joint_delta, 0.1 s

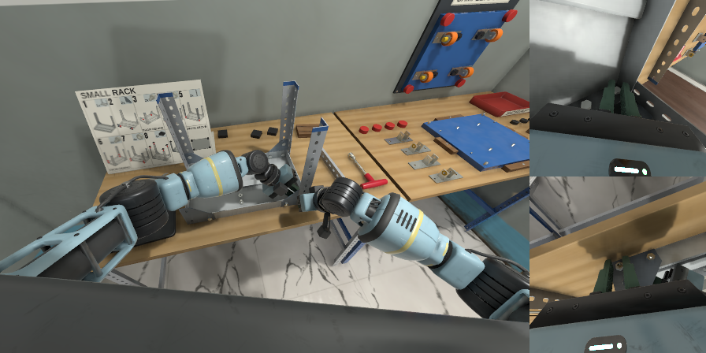R joints 58 32 -62 104 36 -70 47, 512 -98 23, 44 26 -86, -28 95 14, 18. L joints 78 9 -80 57 106 -49 -142, 545 -78 25, -3 -73 -68, 20 -67 72, 12. Torso joints 477. Base. Head 5 49. Camera 143 6 575, 66 5 -75, 8 -100 0

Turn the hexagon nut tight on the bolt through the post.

R526494491479552476486500 L499502501503501499500488 B500500500 E500500
